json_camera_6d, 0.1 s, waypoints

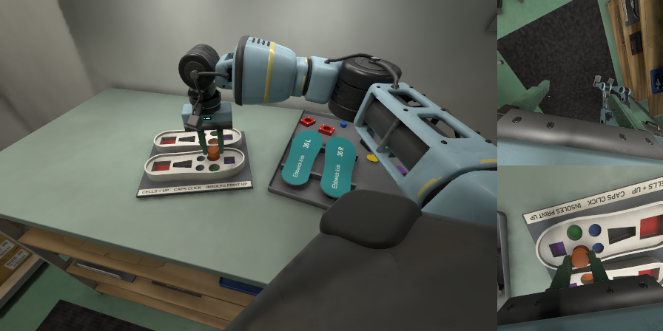R -95 -45 565, 0 73 68, -99 7 -7, 32. L -514 230 -91, 0 72 69, 75 -46 48, 110. Base. Head -41 44. Camera 423, 0 -72 -69
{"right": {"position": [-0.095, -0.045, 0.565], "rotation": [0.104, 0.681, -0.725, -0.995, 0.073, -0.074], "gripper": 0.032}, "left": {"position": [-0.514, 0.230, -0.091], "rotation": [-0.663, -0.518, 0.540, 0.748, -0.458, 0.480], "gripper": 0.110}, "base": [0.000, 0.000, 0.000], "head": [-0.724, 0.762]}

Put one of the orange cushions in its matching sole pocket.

{"right": {"position": [-0.096, -0.038, 0.572], "rotation": [0.106, 0.682, -0.724, -0.994, 0.075, -0.076], "gripper": 0.028}, "left": {"position": [-0.514, 0.230, -0.092], "rotation": [-0.663, -0.518, 0.540, 0.748, -0.458, 0.480], "gripper": 0.110}, "base": [0.000, 0.000, 0.001], "head": [-0.712, 0.761]}
